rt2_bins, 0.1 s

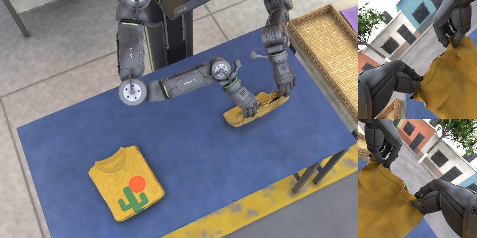R 516 -33 964, 25 7 -97, 93 26 26, 0, tips 14 39 103, 19 50 106, 3 47 106, -11 41 102, -24 43 92. L 513 102 964, 26 -5 -96, -94 20 -26, 0, tips 10 -43 102, 19 -47 106, 3 -54 106, -10 -43 103, -24 -45 91. Base. Camera 975 -553 2268, -39 20 -90, 53 85 -4

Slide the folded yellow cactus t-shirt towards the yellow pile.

0 125 128 134 129 124 128 255 128 128 128 128 128 128 128 128 128 128 128 128 128 128 128 125 128 134 127 124 127 253 128 128 128 128 128 128 128 128 128 128 128 128 128 128 128 128 128 128
